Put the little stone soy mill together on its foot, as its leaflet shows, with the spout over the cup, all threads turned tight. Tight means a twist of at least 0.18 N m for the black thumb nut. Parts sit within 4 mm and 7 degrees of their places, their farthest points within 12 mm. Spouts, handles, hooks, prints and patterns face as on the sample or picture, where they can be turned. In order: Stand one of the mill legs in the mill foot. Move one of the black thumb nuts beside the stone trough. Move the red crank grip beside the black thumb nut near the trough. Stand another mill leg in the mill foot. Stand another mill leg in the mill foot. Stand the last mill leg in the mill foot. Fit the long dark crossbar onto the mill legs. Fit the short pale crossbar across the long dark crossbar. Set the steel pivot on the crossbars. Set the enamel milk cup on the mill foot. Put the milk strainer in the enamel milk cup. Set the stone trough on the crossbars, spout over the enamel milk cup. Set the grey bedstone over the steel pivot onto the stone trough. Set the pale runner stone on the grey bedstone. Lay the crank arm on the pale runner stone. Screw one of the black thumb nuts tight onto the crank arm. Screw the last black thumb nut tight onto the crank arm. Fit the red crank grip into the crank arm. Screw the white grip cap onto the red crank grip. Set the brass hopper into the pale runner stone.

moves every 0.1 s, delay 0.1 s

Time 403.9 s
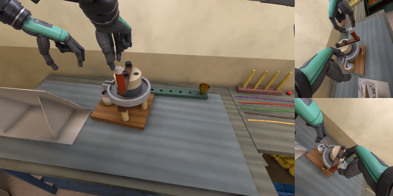C543 R477546341499600500503500600035t515522625i524572625m507572625r490540566l479539560e558505287 L436554348499600500407500462060t515491625i524416626m506416625r490459566l478461559e382528268 E508538

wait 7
L500499499
hold
hold
R501500499
R504502499500500499500
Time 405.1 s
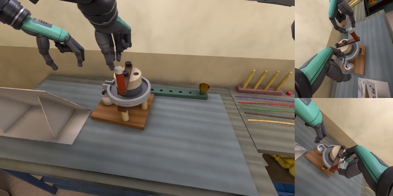C543 R477546341499600500505500600035t515522625i524572625m507572625r490540566l479539560e557505287 L436553348499600500407500462060t515491625i524416626m506416625r490459566l478461559e382528268 E508538

R507505499
R505509499499500499500
R502512500t500504500i500497500m500497500 L501500500
R500512500t500506500i500495500m500495500
R500510500t500506500i500494500m500495500
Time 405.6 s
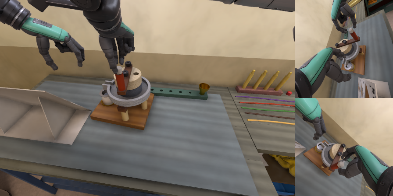C543 R479549340500600500505500600034t515522625i524572625m507572625r490540566l479539560e559507288 L436553348499600500407500462060t515491625i524416626m506416625r490459566l478461559e382528268 E508538

R500506499t500506500i500494500m500495500
Rt500505500i500494500m500495500
Rt500505500i500494500m500495500
Rt500505500i500494500m500495500
Rt499500500i500494500m500499500
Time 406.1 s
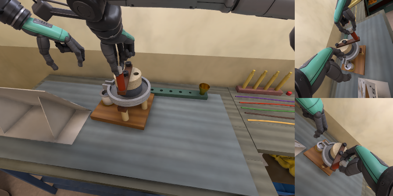C543 R479553340500600500505500600017t516531625i524562626m507564626r490540566l479539560e559508288 L436554348499600500407500462060t515491625i524416626m506416625r490459566l478461559e382528268 E508538

Rt500504499i499498499m500498499
R500500500t500508497i499498498m500497498r500501498l500500498
Rt501508498i499500499r500500497
Ri499498499l500500497
Rt500506499r500500497
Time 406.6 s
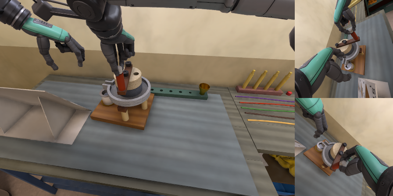C543 R479553340500600500505500600015t515532625i524560625m507563625r491540564l479539558e559508288 L436554348499600500407500462060t515491625i524416626m506416625r490459566l478461559e382528268 E508538

R500498500l500501498
R500497500
R500497500
R500497500t501506498r499501499l500500499
hold
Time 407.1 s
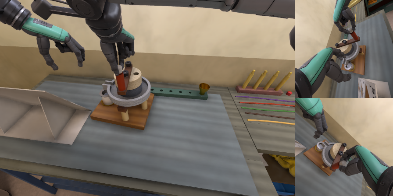C543 R479552340500600500506500600015t515532625i523560625m507563625r491540562l479540556e559508288 L436554348499600500407500462060t515491625i524416626m506416625r490459566l478461559e382528268 E508538

hold
hold
hold
hold
R501499500t501510497i500496499m499496498 L505501503499501500500t500495500i500504500m500505500
